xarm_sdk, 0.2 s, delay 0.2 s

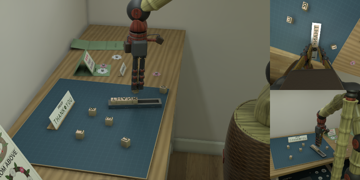R 548 -15 106, 2 0 -100, 38 -93 1, 23. Base. Camera 331 1352 811, 14 -87 -47, -99 -16 1
arm.set_servo_cartesian([548.3, -14.5, 106.2, 179.3, -1.0, 22.3])
arm.set_gripper_position(149)
base.move(0.0, 0.0, 0.0)

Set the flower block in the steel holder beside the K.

arm.set_servo_cartesian([527.1, -16.8, 69.7, 179.7, -0.5, 13.9])
arm.set_gripper_position(120)
